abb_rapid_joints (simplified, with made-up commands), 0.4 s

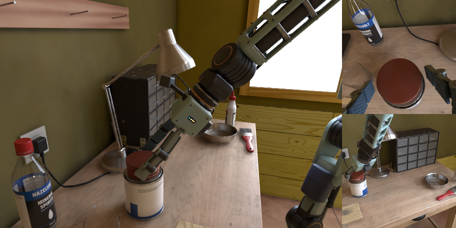R joints -24 62 -38 93 112 10 107, 728 -88 911, 59 -25 -77, -38 -93 1, 99. Torso joints 440. Camera 853 383 1192, -34 -88 -33, -93 36 1
MoveAbsJ [-24.2,61.7,-37.7,92.6,112.1,10.4,107.0], v10, fine, tool0;
g_MoveTo 98.5;
Set_torso [439.9];

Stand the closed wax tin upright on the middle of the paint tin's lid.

MoveAbsJ [-23.7,57.1,-35.8,95.2,108.1,8.4,108.0], v80, fine, tool0;
